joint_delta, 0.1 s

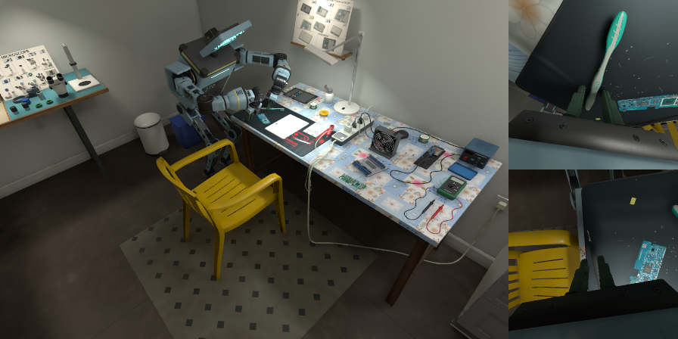R joints 120 19 -87 81 107 -101 65, 494 -76 42, -41 0 -91, 2 100 -1, 18. L joints 118 33 -86 92 107 -92 -94, 493 128 25, -35 -17 -92, 46 -89 -1, 30. Torso joints 274. Base. Camera 1619 -1244 1035, -52 54 -66, 76 65 -6

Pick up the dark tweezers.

R500500500500500500500501 L514501512504513483509500 B500500500
